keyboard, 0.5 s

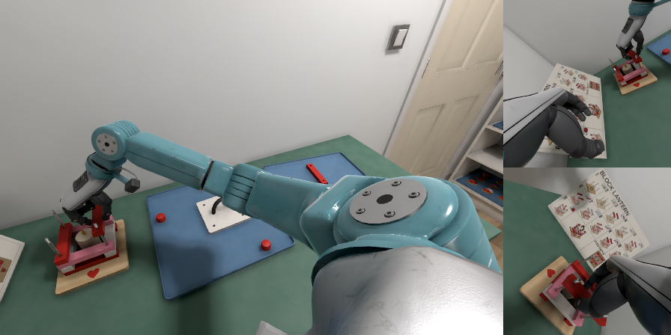R -362 438 379, -7 99 15, -88 1 -47, 8, tips 16 31 124, 16 62 125, 7 45 62. L -384 333 65, 0 100 0, 77 0 -64, 50, tips 15 -14 124, 21 -79 125, 4 -79 125. Base. Head -59 37. Camera 558, 0 60 80, 100 0 0

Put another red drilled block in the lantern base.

R> f41 x8 thumb -1 -1 1 index 0 2 1 L> x1
